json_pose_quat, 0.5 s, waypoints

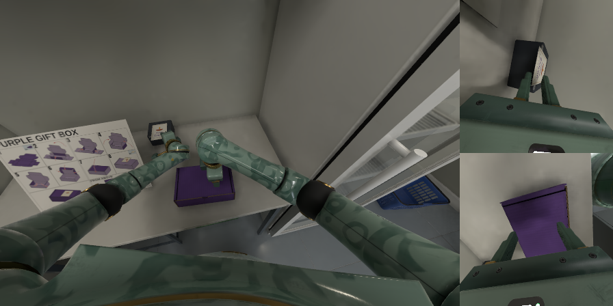R 403 87 986, 18 4 -98, -96 -19 -19, 80. L 611 382 942, 67 67 -31, 33 10 94, 21. Base. Head 5 52. Camera 106 7 1493, 62 6 -78, 9 -100 0
{"right": {"position": [0.403, 0.087, 0.986], "rotation": [0.075, -0.770, 0.631, -0.057], "gripper": 0.080}, "left": {"position": [0.611, 0.382, 0.942], "rotation": [0.181, 0.369, 0.721, 0.558], "gripper": 0.021}, "base": [0.000, 0.000, 0.000], "head": [0.089, 0.901]}

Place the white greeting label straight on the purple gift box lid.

{"right": {"position": [0.402, 0.087, 0.986], "rotation": [0.078, -0.769, 0.632, -0.056]}, "left": {"rotation": [0.183, 0.369, 0.721, 0.558], "gripper": 0.008}, "head": [0.091, 0.901]}
